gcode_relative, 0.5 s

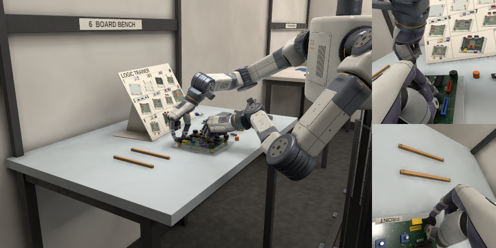R 566 -145 38, 0 1 -100, 93 36 0, 5, tips 14 32 124, 16 60 125, 6 45 63, -10 43 56, -22 41 51. L 450 -180 30, 31 -51 -80, -92 5 -39, 0, tips 21 -44 81, 17 -51 125, 6 -44 74, -10 -40 66, -22 -39 59. Base. Camera 573 1092 433, -3 -96 -27, -100 3 0

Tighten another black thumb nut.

T1 G91 G1 X0.5 Y-0.1 Z0.1 A0.0 B0.0 C-3.1 S0.0
T1 M100 (thumb) 1.0 0.6 0.2
T1 M100 (index) 0.5 1.1 0.4
